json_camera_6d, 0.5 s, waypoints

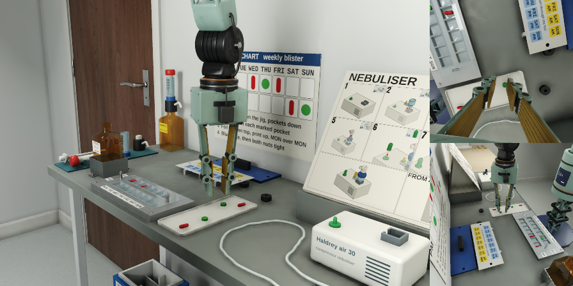R 6 103 1026, -1 97 26, 95 -7 31, 29. Camera 408, 0 -97 -24
{"arm": {"position": [0.006, 0.103, 1.026], "rotation": [-0.322, -0.248, 0.914, 0.947, -0.070, 0.315], "gripper": 0.029}}

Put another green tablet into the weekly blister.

{"arm": {"position": [0.021, 0.113, 1.020], "rotation": [-0.453, -0.220, 0.864, 0.892, -0.111, 0.439], "gripper": 0.029}}
